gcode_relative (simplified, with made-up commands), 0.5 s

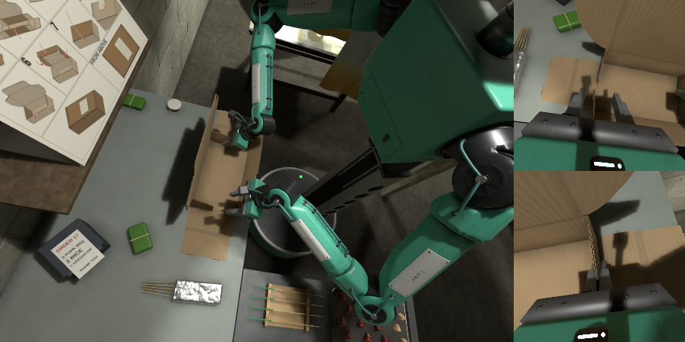R 490 -161 18, 51 -16 -85, -30 -95 0, 3. L 510 126 123, 56 -16 -82, -29 -96 -1, 50. Base. Camera 635 343 876, -26 -38 -88, -96 15 23

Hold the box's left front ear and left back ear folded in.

T1 G91 G1 X0.0 Y0.0 Z0.0 A0.0 B0.0 C0.0 S0.0
T2 G91 G1 X6.5 Y1.5 Z-68.3 A0.0 B0.1 C-0.3 S43.7
